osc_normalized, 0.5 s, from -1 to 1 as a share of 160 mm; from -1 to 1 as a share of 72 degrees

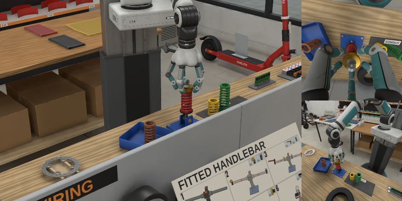R 699 1 162, 0 0 -100, 42 91 0, 58, tips 0 -37 146, 35 -12 146, 22 30 146, -22 30 146, -34 -11 147. Camera 2231 -593 878, -87 26 -42, 30 95 -2

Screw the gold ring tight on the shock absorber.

[-0.001, 0.000, -0.001, 0.000, 0.003, 0.779, 0.27, 0.000, 0.000, 0.000, 0.000, 0.000, 0.000, 0.000, 0.000, 0.000, 0.000, 0.000, 0.000, 0.000, 0.000, 0.000]
